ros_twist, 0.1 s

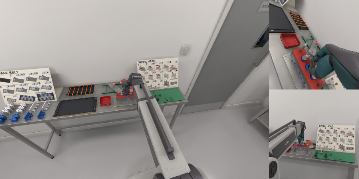R 713 85 133, 0 0 -100, 90 43 0, 13, tips 15 31 122, 21 58 122, 4 60 123, -13 54 120, -28 56 107. Base. Head -12 43. Camera 35 154 786, 72 -15 -68, -21 -98 0

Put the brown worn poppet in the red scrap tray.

twist: {linear: {x: -0.002, y: 0.012, z: 0.132}, angular: {x: 0.00, y: 0.00, z: 0.00}}
gripper: {position: 0.000}
thumb: {thumb_x: 0.000, thumb_y: 0.000, thumb_z: 0.000}
index: {index_x: 0.002, index_y: 0.010, index_z: -0.001}
middle: {middle_x: 0.000, middle_y: 0.000, middle_z: 0.000}
ring: {ring_x: 0.000, ring_y: 0.000, ring_z: 0.000}
little: {little_x: 0.000, little_y: 0.000, little_z: 0.000}
cmd_vel: {linear: {x: 0.000, y: 0.000}, angular: {z: 0.00}}
head: {pan: 0.00, tilt: 0.00}
